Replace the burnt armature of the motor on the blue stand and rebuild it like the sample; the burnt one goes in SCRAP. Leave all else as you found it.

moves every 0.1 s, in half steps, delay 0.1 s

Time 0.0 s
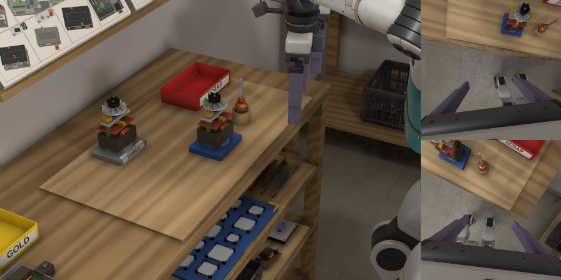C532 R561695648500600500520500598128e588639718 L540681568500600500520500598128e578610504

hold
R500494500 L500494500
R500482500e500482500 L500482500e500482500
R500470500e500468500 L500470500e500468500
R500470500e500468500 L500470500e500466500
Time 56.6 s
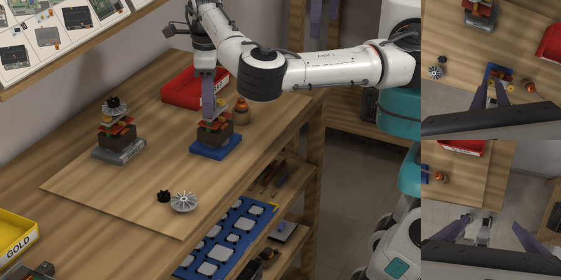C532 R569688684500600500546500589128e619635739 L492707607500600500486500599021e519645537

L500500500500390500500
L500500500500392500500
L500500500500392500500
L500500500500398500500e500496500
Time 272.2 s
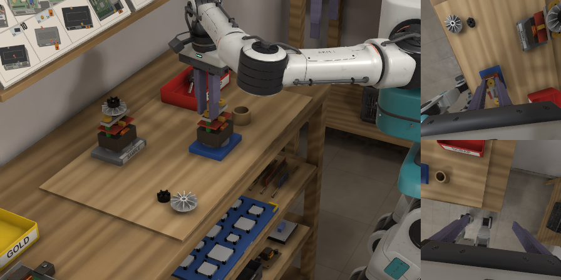C532 R569688684500600500546500589128e619635739 L492708607500600500424500565026e519643537

hold
hold
hold
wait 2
L500500500500544500500
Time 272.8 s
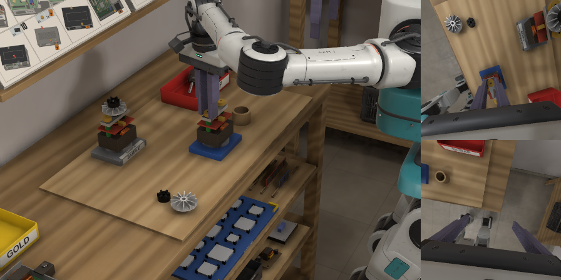C532 R569688684500600500546500589128e619635739 L492708607500600500424500565020e519643537

L500500500500588500500
L500500500500602500500
L500500500500604500500e500500500
L500500500500604500500
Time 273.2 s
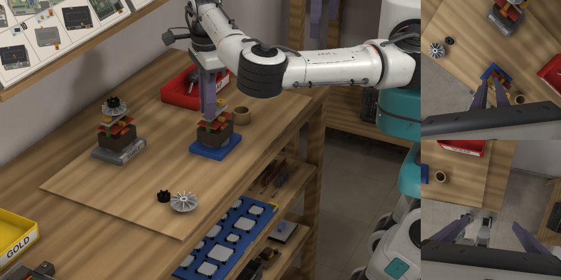C532 R569688684500600500546500589128e619635739 L492708607500600500487500599020e519644537

L500500500500604500500
L502500499499604498500
L502500499499602498500e500500500
L502500499500602500500
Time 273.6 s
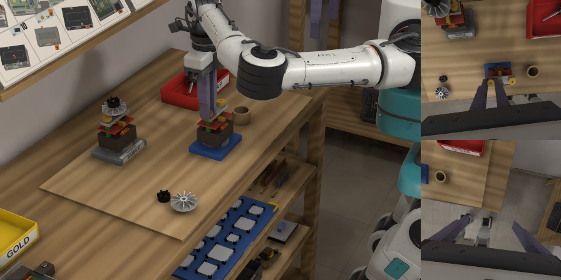C532 R569688684500600500546500589128e619635739 L492708607500600500561500579020e519645537

L501500497500604500500
L501500497500604500500
L501500497500604500500e500498500
L499500498500604500500
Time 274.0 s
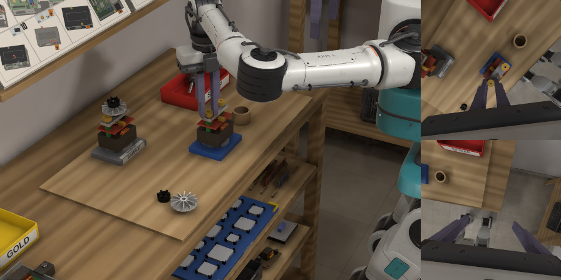C532 R569688684500600500546500589128e619635739 L492708607500600500599500511020e519646537

L499500498500604500500
L499500498500604500500
L498500497498602501500e500500500
L498500497498602501500
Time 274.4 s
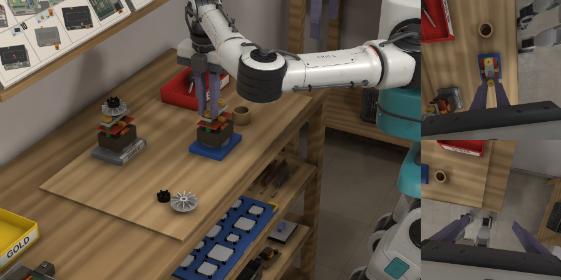C532 R570688684500600500546500589128e619635739 L492708607500600500578500437020e518646537

L498500497500604500500
L496500498500604500500e500500500
L497500499500604500500
L497500499500604500500
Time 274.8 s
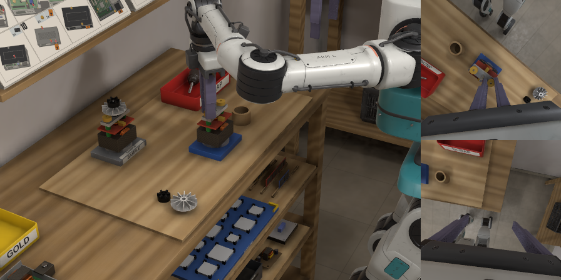C532 R570688684500600500546500589128e619635739 L493708607501600500509500400020e518647537

L497500499501596502500
L497500499501560502500e500498500
hold
L497500499498506501500
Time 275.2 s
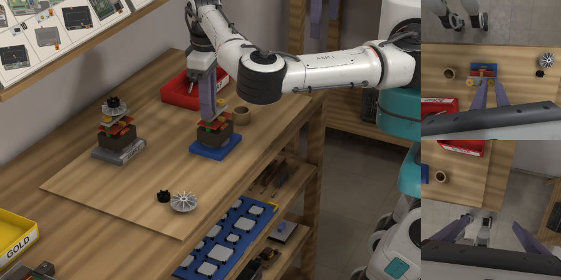C532 R570688684500600500546500589128e619635739 L492708607500600500465500406020e518647537

hold
hold
L497500499501530502500
L497500499501556502500
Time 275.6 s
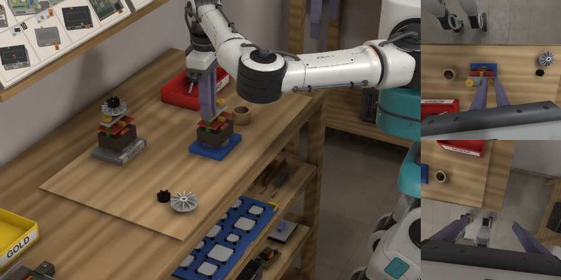C532 R570688684500600500546500589128e619635739 L492708607500600500456500410020e518647537

L497500499500552500500
L500500500500536500500
L502500499500520500500
hold
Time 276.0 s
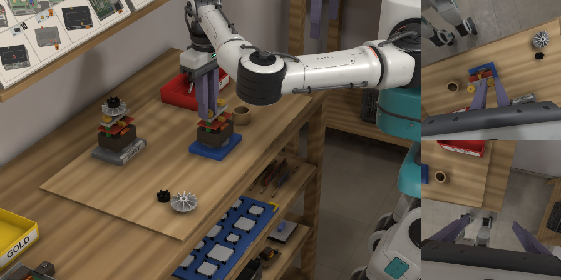C532 R569688684500600500546500589128e619635739 L492708607500600500434500425021e518648537

hold
L499500498500502500510
L499500498500502500505
hold
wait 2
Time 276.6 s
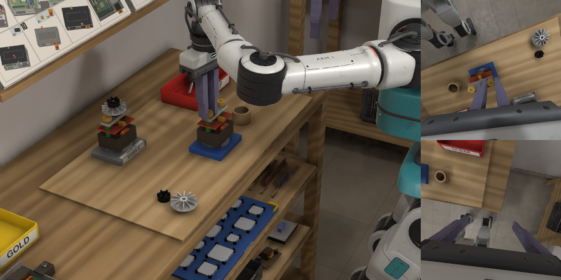C532 R570688684500600500546500589128e619635739 L492708607500600500433500426031e518648536

hold
hold
hold
L501484502
L500466500
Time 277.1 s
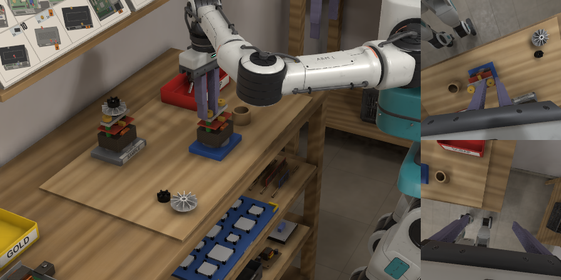C532 R569688684500600500546500589128e619635739 L492707607500600500433500426026e518647537

L500448500500496500500e500474507
L501436497497490499540e502468506
L498444489500472500540e503474501
L495462477500452500540
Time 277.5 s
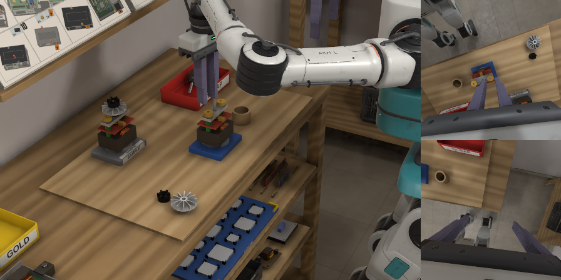C532 R570688684500600500546500589128e619635739 L492695606500600500441500419027e519642537

L488482453500432500540
L484496432500420500526
L480500419500414500500
L479500418500410500500e527502446
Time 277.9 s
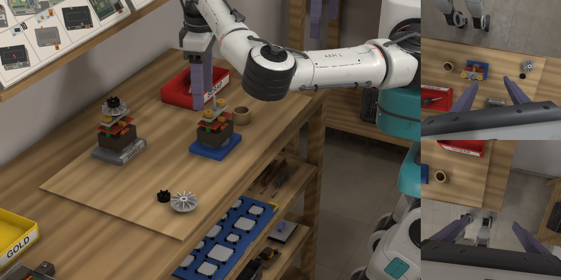C532 R569688684500600500546500589128e619635739 L489692592500600500495500400075e523642527

L480500419499410498500e527500451
L480500419499410498500e529506452
L479502418498410501500e530508454
L480504419498410501500e527508461
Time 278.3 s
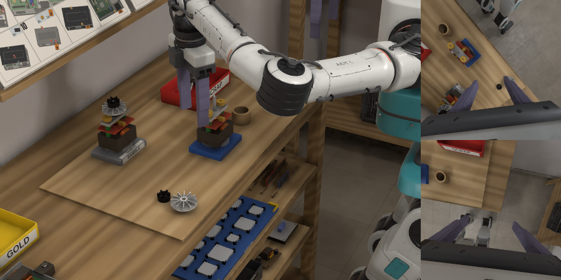C532 R569688684500600500546500589128e619635739 L484692574500600500561500421075e529643516

L482508426500410500500e524506467
L484516432500410500500
L486524442499410498500
L488534453499410498500
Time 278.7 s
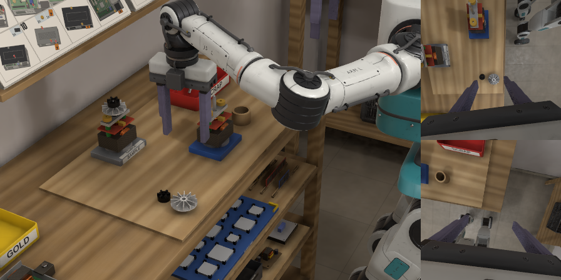C532 R570688684500600500546500589128e619635739 L481696559500600501598500478075e535646510

L489544462498410501500
L492554469498410501500
L497564481500410500500
L498572489500410500500
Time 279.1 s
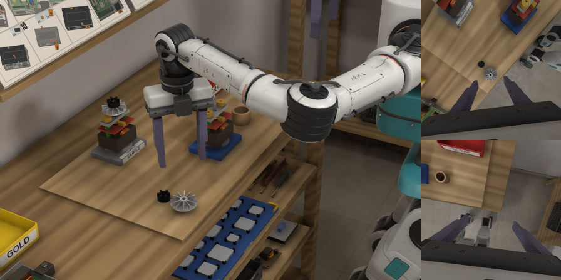C532 R570688684500600500546500589128e619635739 L479708552500600500589500546075e537649506

L499572496500416500500
L499566498500428500500e503506501
L500550500500452500500
L498532501501476502500
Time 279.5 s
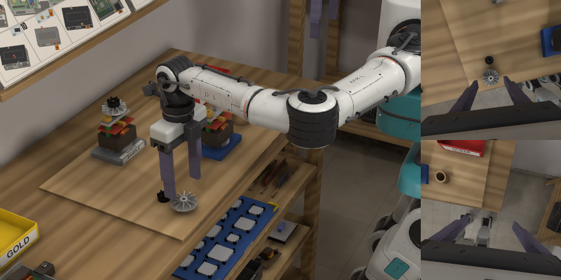C532 R569688684500600500546500589128e619635739 L479722551500600500553500585075e538651506

L500518500
L502506499500498500500
hold
hold
hold
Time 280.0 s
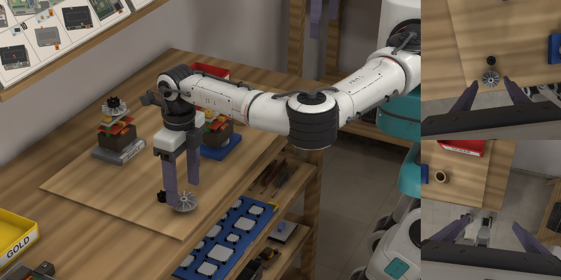C532 R570688684500600500546500589128e619635739 L479724551500600500550500587075e538652505

L500506500
L500514500
L500522500
L500524500
L500520500
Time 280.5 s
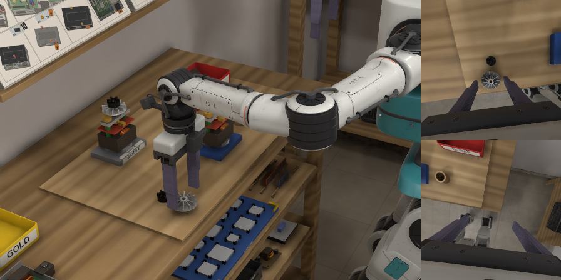C532 R570688684500600500546500589128e619635739 L479728551500600500550500587075e538653506

L500514500
L500508500
hold
hold
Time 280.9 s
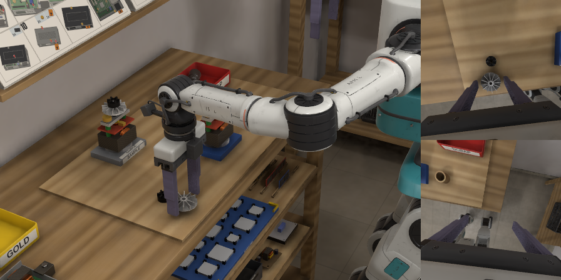C532 R569688684500600500546500589128e619635739 L479730551500600500550500587075e538653506

L500500500500500500470
hold
hold
hold
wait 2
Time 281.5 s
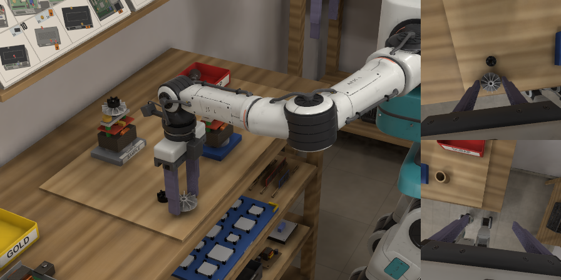C532 R570688684500600500546500589128e619635739 L479730551500600500550500587057e538653506

hold
hold
L500484500
L500466500
L501440502
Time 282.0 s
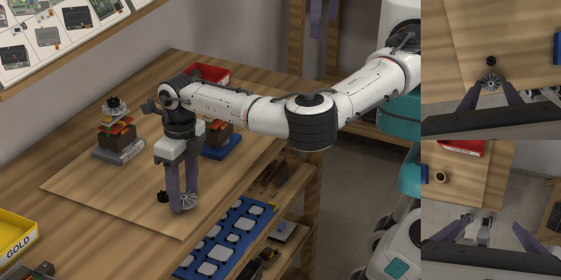C532 R569688684500600500546500589128e619635739 L479727551500600500550500587057e538653505

L502416506
L504402517
L508400531
L514406546e481472522
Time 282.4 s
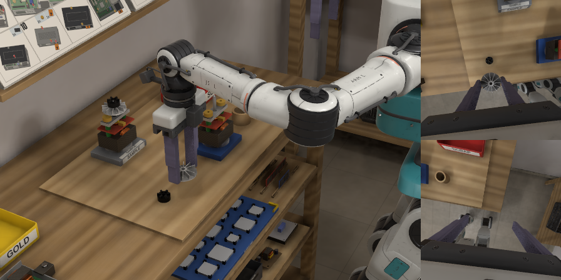C532 R570688684500600500546500589128e619635739 L480706555500600500550500587057e537649507

L518416560e473468532
L521432575e469470540
L524448587
L525464596
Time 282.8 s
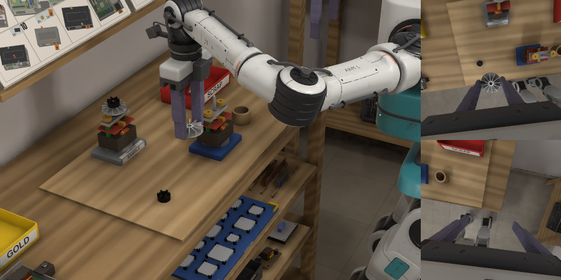C532 R569688684500600500546500589128e619635739 L484691571500600500550500587057e530643515

L527480602
L528492604
L528498604
L529500603e471482569
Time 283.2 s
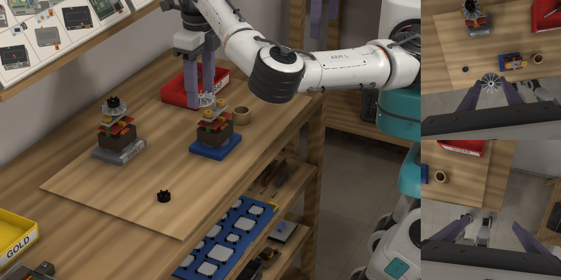C532 R569688684500600500546500589128e619635739 L490688594500600499550501587057e522639529

L527500599e475482571
L523506583e482490560
L516518561
L508524531
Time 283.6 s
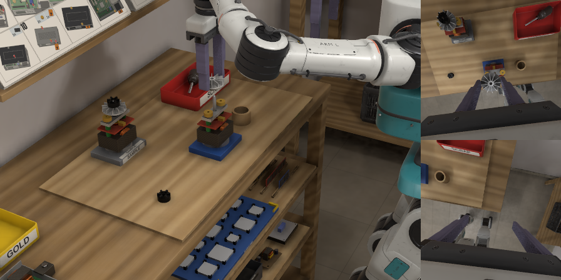C532 R570688684500600500546500589128e619635739 L496690612500600499550500587057e518637543

L502526511
L500518500
hold
hold
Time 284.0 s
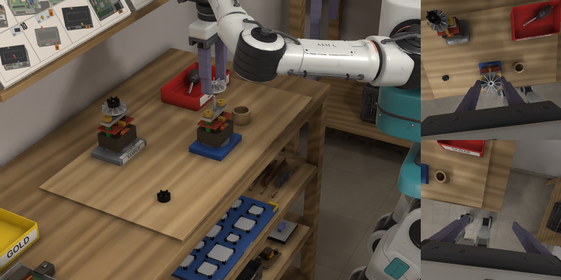C532 R570688684500600500546500589128e619635739 L496693614500600500550500587057e518639543

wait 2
L500508500
L500514500
L500518500
L500516500
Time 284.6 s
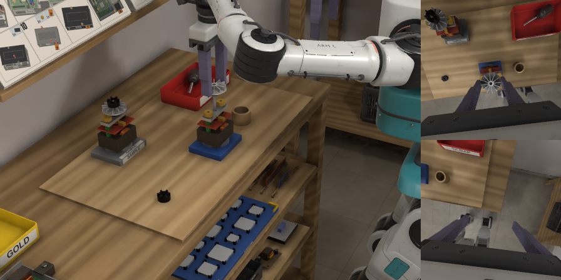C532 R569688684500600500546500589128e619635739 L496695614500600500550500587057e518640543

L500512500
hold
hold
L502518499
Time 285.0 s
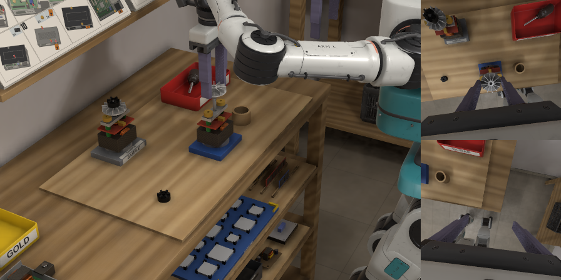C532 R570688684500600500546500589128e619635739 L496696614500600500550500587057e518640542

L502528499
L500534500
L500542500
L500546500
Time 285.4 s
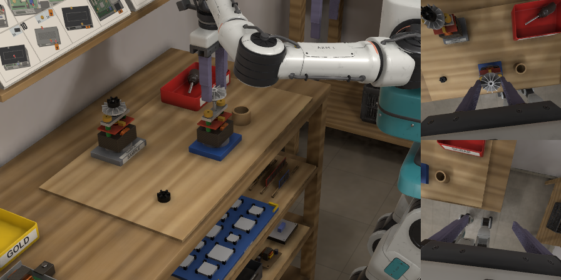C532 R570688684500600500546500589128e619635739 L496699614499600500550500587057e517642542

L502546499
L502542499
L500538500
L500530500
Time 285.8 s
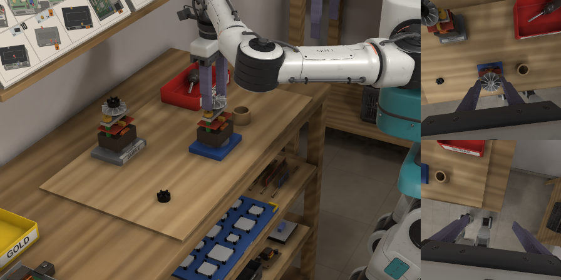C532 R570688684500600500546500589128e619635739 L496705614499600500550500587057e517644542

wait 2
L502516499
L502510499
L502502499
L502498499
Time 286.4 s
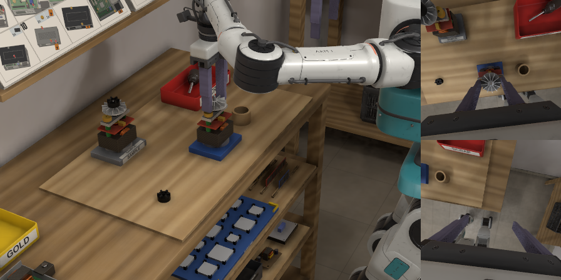C532 R570688684500600500546500589128e619635739 L496705614500600500550500587057e517644542

L500496500
hold
hold
L502498499
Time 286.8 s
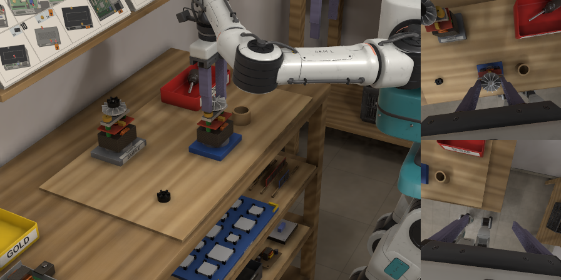C532 R569688684500600500546500589128e619635739 L496705614500600500550500587057e517644542

L502500499500500500518
hold
hold
hold
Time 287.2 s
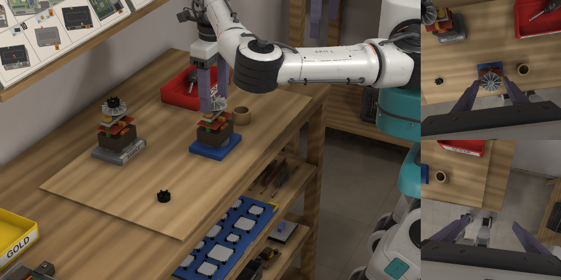C532 R570688684500600500546500589128e619635739 L496705614500600500550500587075e517644542

hold
hold
L500486500e501486504
L500470500
L499450498
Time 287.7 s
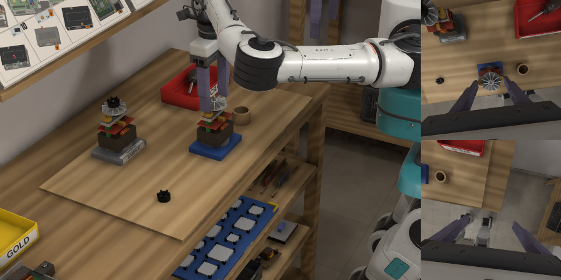C532 R570688684500600500546500589128e619635739 L496702614500600500550500587075e517642542

L494440492500500500471
L483456471
L470480443
L457494423
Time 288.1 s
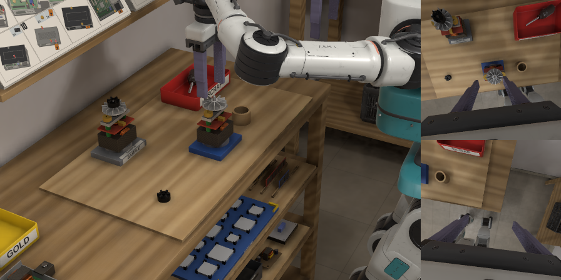C532 R570688684500600500546500589128e619635739 L492692607500600500550500587048e519639538

L451500410e518506447
L448502407e521504448
L447504405498500501500e521508452
L450514406e520510458
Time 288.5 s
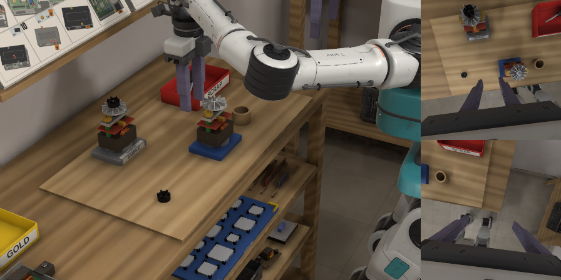C532 R570688684500600500546500589128e619635739 L481692587500600500550500587046e523641526

L452526409
L452542417
L458560425
L468578440
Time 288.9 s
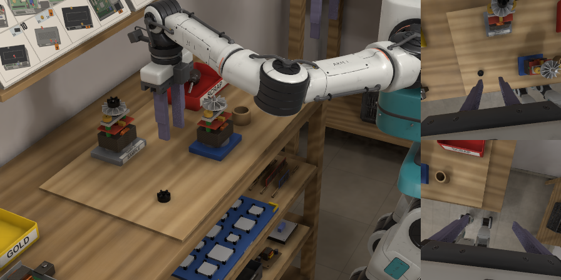C532 R570688684500600500546500589128e619635739 L471702568500600500550500587046e527645519

L477590458
L485594474
L491588487
L497564495
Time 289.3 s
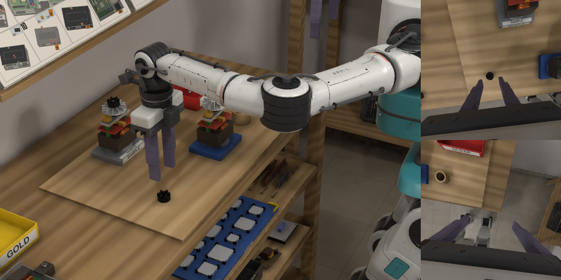C532 R569688684500600500546500589128e619635739 L467722561500600500550500587046e528652517

Re500500500 L499538498e500504500
L500516500
hold
L501500502
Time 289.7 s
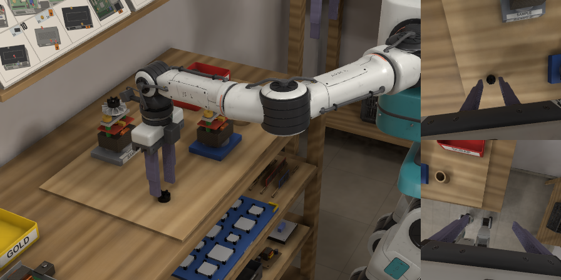C532 R570688684500600500546500589128e619635739 L467727561500600500550500587046e528652517

hold
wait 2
L500506500
L500514500
L500522500
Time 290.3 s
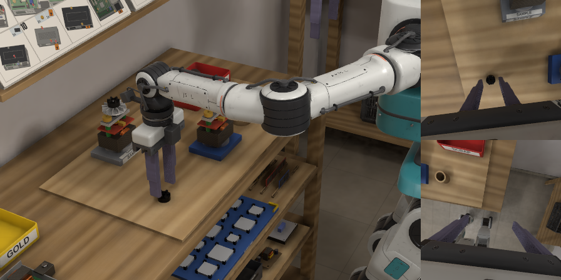C532 R570688684500600500546500589128e619635739 L467728561500600500550500587046e528653517

L502524499
L500520500
L500516500
hold
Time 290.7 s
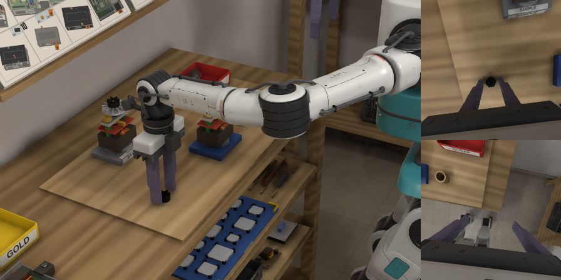C532 R570688684500600500546500589128e619635739 L467733561500600500550500587046e528654518

hold
L500500500500498500473
hold
hold
